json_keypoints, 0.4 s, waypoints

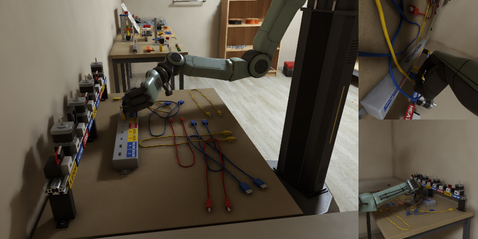R 800 10 66, 93 -16 -33, 16 99 -3, 0, tips 21 47 129, 25 65 131, 8 52 87, -13 49 77. Base. Camera 979 885 434, -37 -82 -43, -91 41 -1
{"arm": {"points": [688.7, 29.0, 106.0, 798.8, 0.1, 66.6, 801.9, 19.8, 65.9], "thumb": [20.6, 47.3, 129.1], "index": [24.8, 65.1, 130.7], "middle": [8.3, 52.4, 86.8], "ring": [-13.4, 49.1, 76.9]}, "base": [0.0, 0.0, 0.000]}

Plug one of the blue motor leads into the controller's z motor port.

{"arm": {"points": [687.2, 28.3, 94.5, 797.1, -0.5, 54.7, 800.2, 19.3, 53.9], "thumb": [22.5, 51.8, 126.9], "index": [25.6, 60.6, 128.5], "middle": [8.3, 52.4, 86.1], "ring": [-13.4, 48.7, 77.2]}}
